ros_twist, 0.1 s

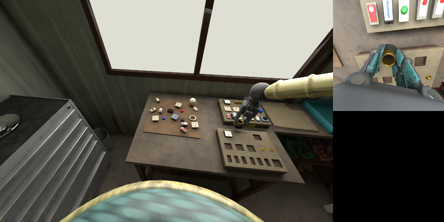R 685 -345 107, 1 1 -100, -32 -95 -1, 31. Base. Camera 131 13 691, 70 12 -71, 17 -99 0

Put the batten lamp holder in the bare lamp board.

twist: {linear: {x: -0.113, y: -0.253, z: 0.005}, angular: {x: 0.00, y: 0.01, z: -0.04}}
gripper: {position: 0.020}
cmd_vel: {linear: {x: 0.000, y: 0.000}, angular: {z: 0.00}}
